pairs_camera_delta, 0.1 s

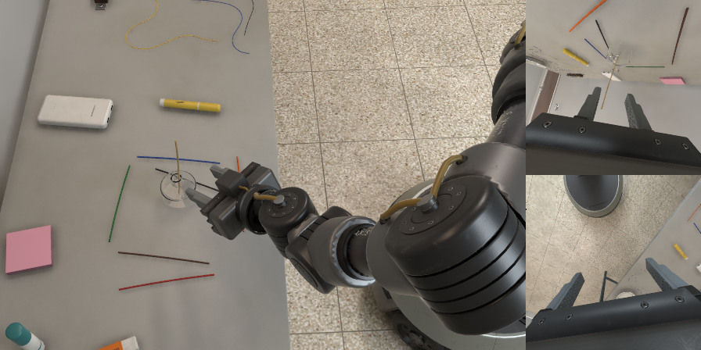R 206 -462 920, 1 53 85, -68 63 -39, 110. L -90 14 894, -62 -24 74, -67 64 -36, 44. Camera 1658, -1 -53 -85

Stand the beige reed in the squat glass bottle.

done
